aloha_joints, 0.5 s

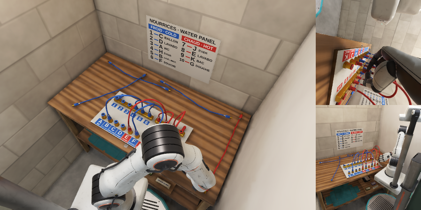R joints 67 27 133 -98 -96 -27, 381 -160 121, 86 23 -46, -26 97 0, 1, tips 24 50 156, 27 81 157, 9 64 89, -15 61 80, -31 59 72. Torso joints 587. Base. Camera -89 -226 1124, 58 14 -80, 24 -97 0
[1.174, 0.472, 2.320, -1.713, -1.673, -0.469, 0.01, 0.024, 0.050, 0.156, 0.027, 0.081, 0.157, 0.009, 0.064, 0.089, -0.015, 0.061, 0.080, -0.031, 0.059, 0.072, 0.587, 0.000, 0.000, 0.000]

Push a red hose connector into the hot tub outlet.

[1.160, 0.495, 2.310, -1.716, -1.660, -0.483, 0.00, 0.028, 0.075, 0.141, 0.030, 0.059, 0.143, 0.009, 0.063, 0.089, -0.015, 0.061, 0.079, -0.031, 0.059, 0.072, 0.587, 0.000, 0.000, 0.000]
